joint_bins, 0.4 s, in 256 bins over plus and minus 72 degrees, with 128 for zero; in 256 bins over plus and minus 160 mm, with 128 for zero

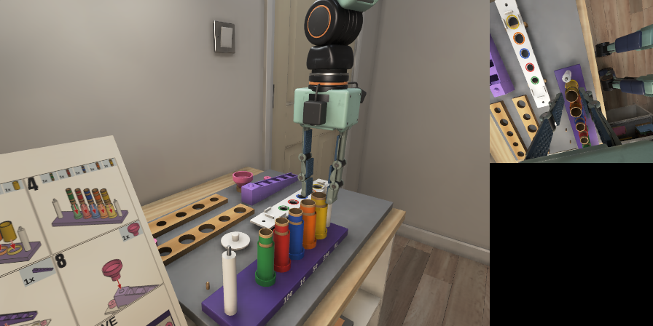R joints -14 16 -22 124 8 41 -104, 409 -34 135, 0 0 -100, -100 -1 0, 38. Torso joints 341. Base. Camera 193 414 345, 64 -70 -32, -74 -67 -1

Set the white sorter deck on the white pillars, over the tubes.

137 133 127 109 129 143 119 122 128 128 128 128
